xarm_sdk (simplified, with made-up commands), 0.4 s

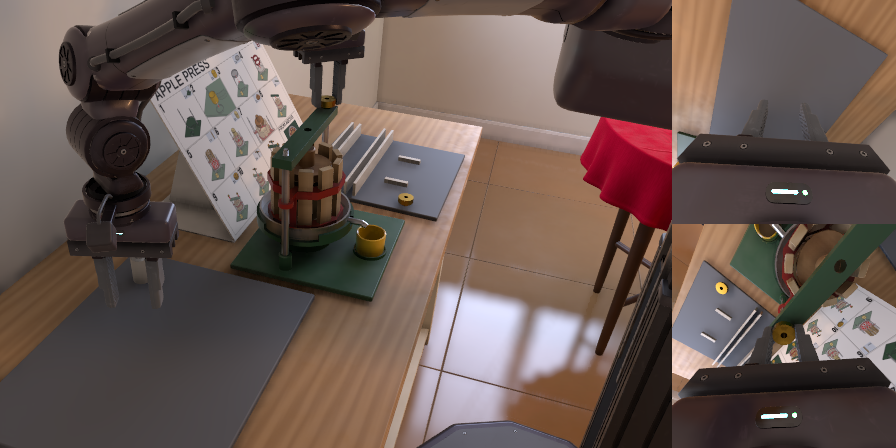R 512 -133 242, 0 0 -100, 64 77 0, 29. L 534 374 164, 0 0 -100, 91 42 0, 42. Base. Camera 99 827 663, 31 -78 -55, -92 -40 5
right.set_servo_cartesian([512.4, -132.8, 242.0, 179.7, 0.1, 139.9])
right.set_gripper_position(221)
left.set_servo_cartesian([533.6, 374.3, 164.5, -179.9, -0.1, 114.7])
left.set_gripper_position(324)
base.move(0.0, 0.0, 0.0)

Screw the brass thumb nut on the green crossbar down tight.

right.set_servo_cartesian([512.5, -131.9, 242.3, 179.7, -0.4, 90.4])
right.set_gripper_position(176)
left.set_servo_cartesian([533.4, 374.4, 164.0, -179.9, -0.1, 114.7])
base.move(0.0, 0.1, 0.0)
